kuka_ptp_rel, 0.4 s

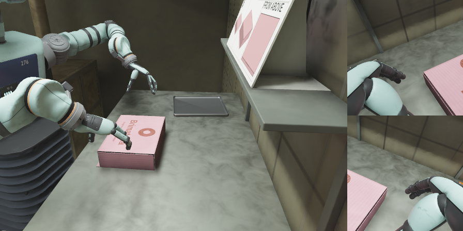R joints 58 63 -32 111 94 -78 77, 542 -157 985, -9 46 -88, 99 14 -3, 81, tips 13 -10 103, 18 89 104, 4 89 105. L joints 66 93 -54 136 78 -62 115, 469 218 985, 9 -46 -88, -97 -25 3, 81, tips 13 11 103, 18 -87 105, 3 -89 105. Torso joints 203. Base. Camera 857 -648 1327, -26 87 -43, 96 28 0

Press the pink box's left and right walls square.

END
